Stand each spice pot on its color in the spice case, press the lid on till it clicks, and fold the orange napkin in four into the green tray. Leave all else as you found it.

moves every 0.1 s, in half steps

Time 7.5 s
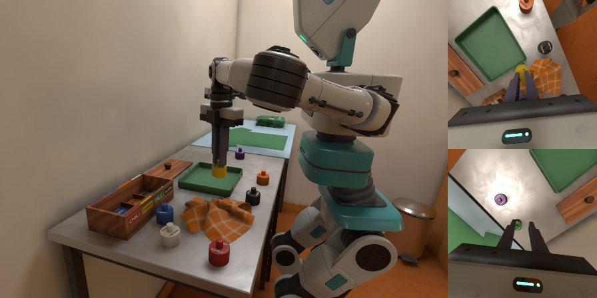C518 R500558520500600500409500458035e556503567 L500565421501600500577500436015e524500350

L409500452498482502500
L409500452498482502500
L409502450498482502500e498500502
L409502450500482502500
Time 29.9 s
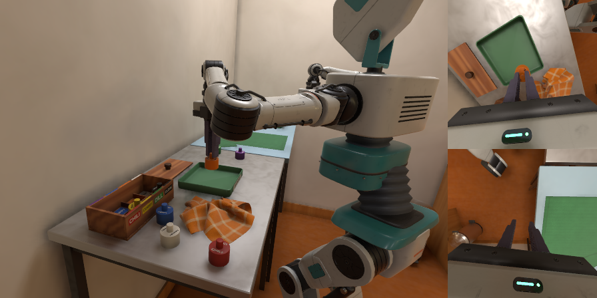C518 R616559564500600500410500544035e689503551 L493565437501600501582499442015e509517367

L410498443498484502500e517518479
L410500443498484502500
L410500443498484502500
L408500444498486502500
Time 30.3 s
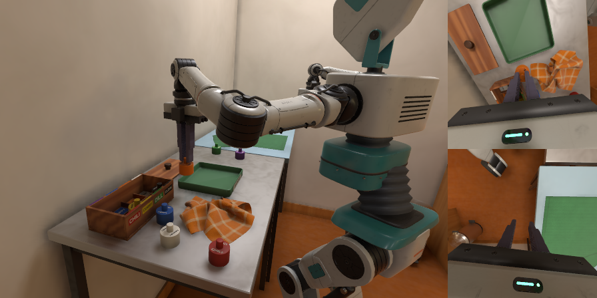C518 R616559564500600500410500544035e689503551 L474565425501600500588499453015e512519364

L408498444498484502500
L408498442501484504500
L408498444501484504500
L410500445498484502500
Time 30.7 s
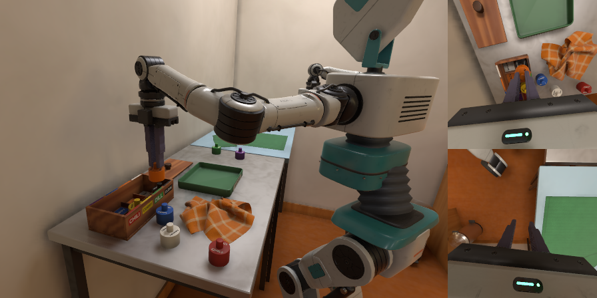C518 R616559564500600500410500544035e689503551 L454565411501600501593499464015e511518365

L415500449498486502500
L433500460498490502500
L453498473498492502500
L474498488
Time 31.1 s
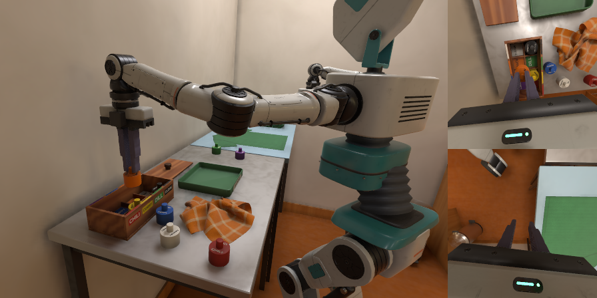C518 R616559564500600500410500544035e689503551 L442565403501600501596499471015e507516371

hold
hold
hold
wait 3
L494498511
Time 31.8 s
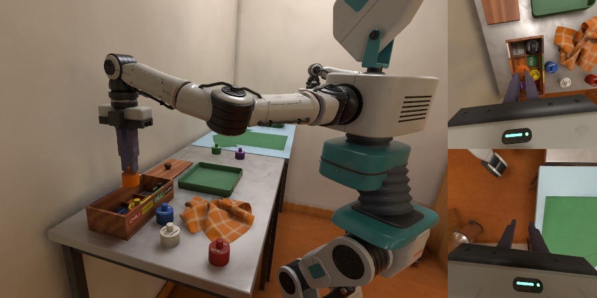C518 R616559564500600500410500544035e689503551 L441565403500600500596500471015e507516371

L489498522
L493500517
hold
hold
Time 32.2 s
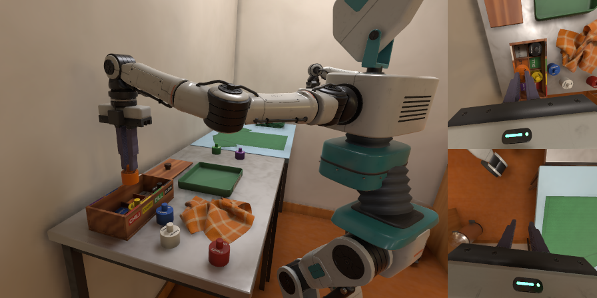C518 R616559564500600500410500544035e689503551 L440565406500600500596500471015e505515374

hold
hold
hold
hold
L503514506
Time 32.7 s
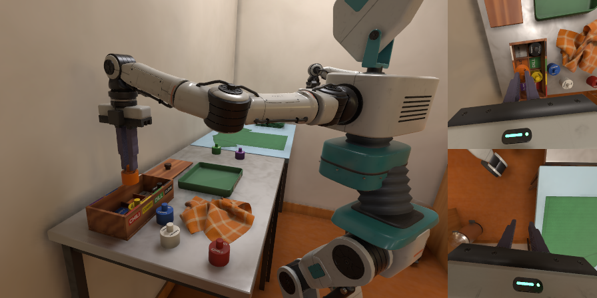C518 R616559564500600500410500544035e689503551 L440565406500600500596500471015e505515374

L506530511
L503546508
L502556502
L500554500
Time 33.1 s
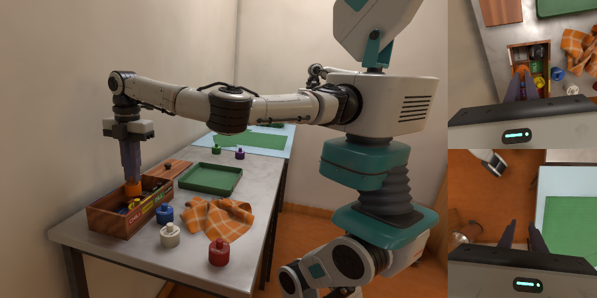C518 R616559564500600500410500544035e689503551 L441576408501600500596499471015e506516372

L500544500
L500534500
L500526500
L500514500
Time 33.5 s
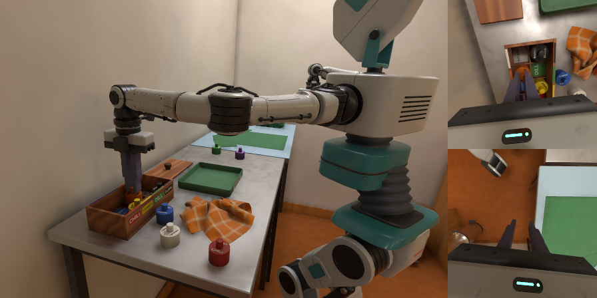C518 R616559564500600500410500544035e689503551 L440583408500600500596500471015e506516371

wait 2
L500502498500500500510
L500502498500500500505
hold
L500502500
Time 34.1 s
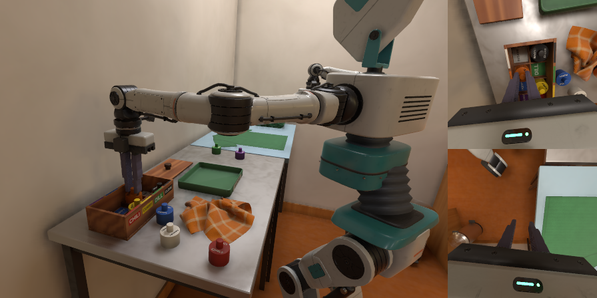C518 R616559564500600500410500544035e689503551 L441583408500600500596500471020e506516371

hold
hold
L500488500
L500466500
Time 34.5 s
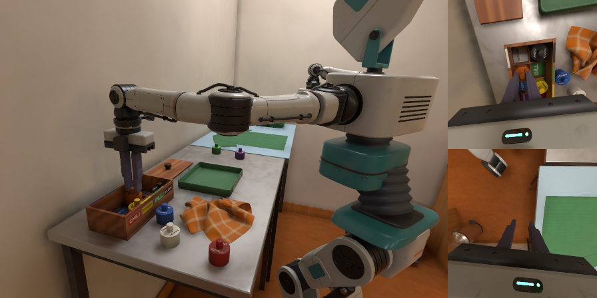C518 R616559564500600500410500544035e689503551 L441581408500600500596500471020e506516371

L508448513
L524442535
L541456556500500500504
L556480572
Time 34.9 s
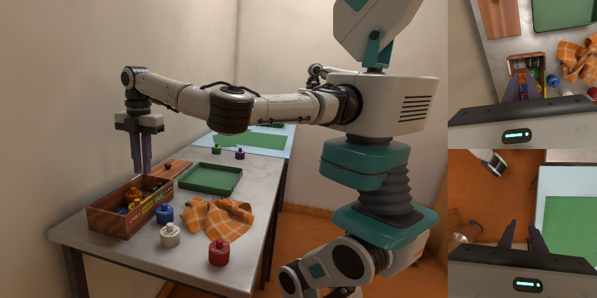C518 R616559564500600500410500544035e689503551 L447571417500600500596501471020e506516371

L564496583500500500506
L566502587
L566502587500502498508
L564502587
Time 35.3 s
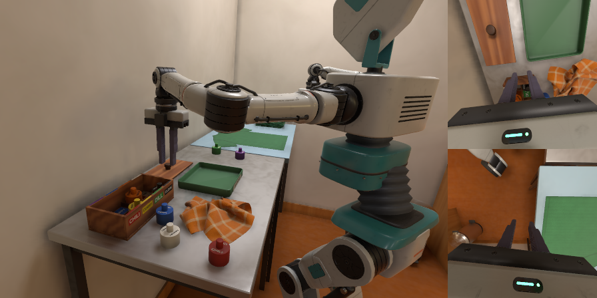C518 R616559564500600500410500544035e689503551 L462571436499600499596501471028e505515374

L564502587
L566502587
L566500585502500498504
L564500585
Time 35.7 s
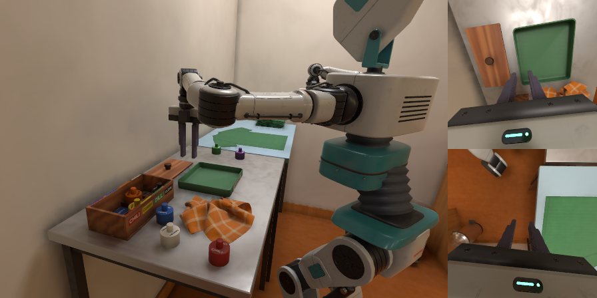C518 R616559564500600500410500544035e689503551 L476571455500600500596500471032e500515383

L564500587e481490560
L564502587e482486566
L564500585502502500504e483490572
L564500585e486494577
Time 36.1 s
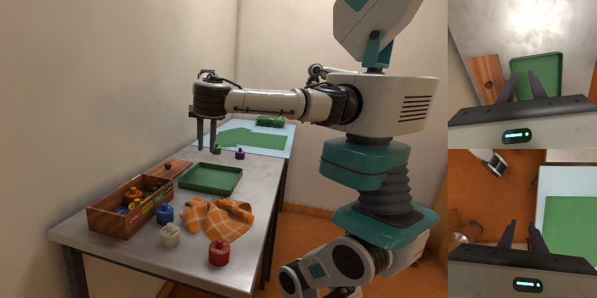C518 R616559564500600500410500544035e689503551 L491571474500600500595500470036e496513398

L566500587e490490579
L566502585
L564500585500500500504
L564500585
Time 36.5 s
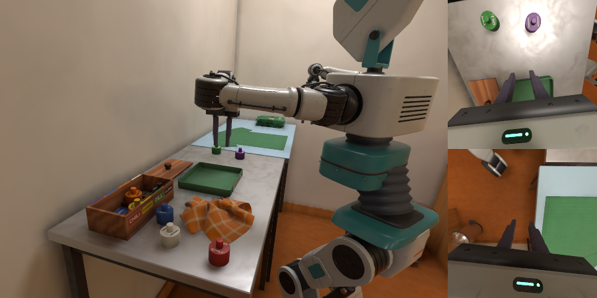C518 R616559564500600500410500544035e689503551 L505571493499600499595500470040e495511417

L564502587
L564502587502502500500
L562504583502502500504
L559512580
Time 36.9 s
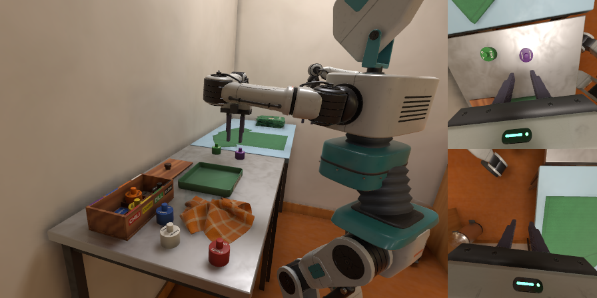C518 R616559564500600500410500544035e689503551 L519572512500600499595500469044e499511438

L546524562
L528536534
L510532513
L501516504
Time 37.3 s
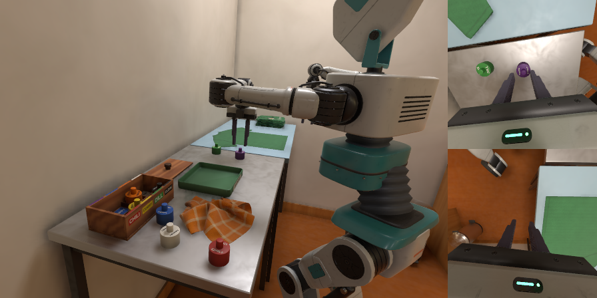C518 R616559564500600500410500543035e689503551 L525579519500600500595500469044e503513447

hold
L500500500
hold
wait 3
L504512499
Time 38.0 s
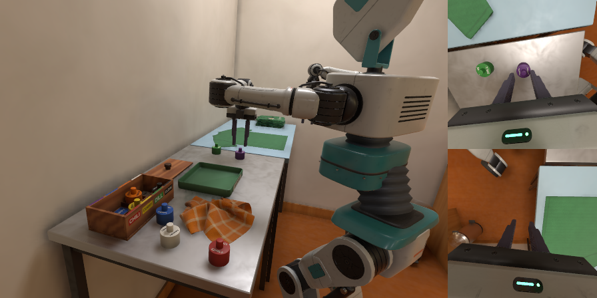C518 R616559564500600500410500544035e689503551 L525579519500600500595500469044e503513447

L506526501e500506500
L506532501e500508500
L502528502e500510502
L500516500e500508500
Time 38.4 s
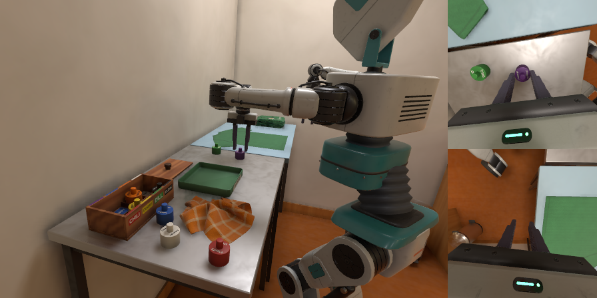C518 R616559564500600500410500544035e689503551 L526585520500600500595500469044e503515448

L500504500
L500500500500500500460
L500500500500500500460
L500500500500500498460
hold
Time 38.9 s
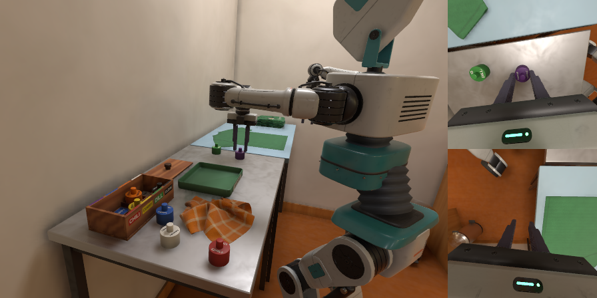C518 R616559564500600500410500544035e689503551 L526585520500600500595500469029e503516448

L500500500500500500460
hold
hold
hold
L500478500
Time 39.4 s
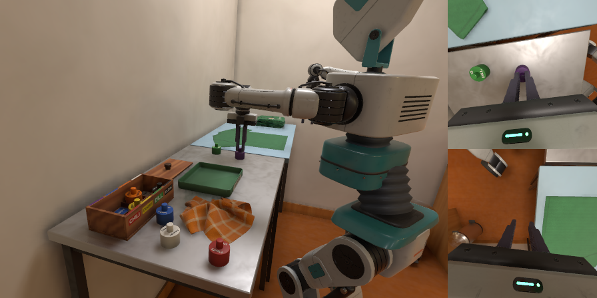C518 R616559564500600500410500544035e689503551 L526585520500600500595500469015e503516448

L500454498
L497428496
L492414489
L476428465
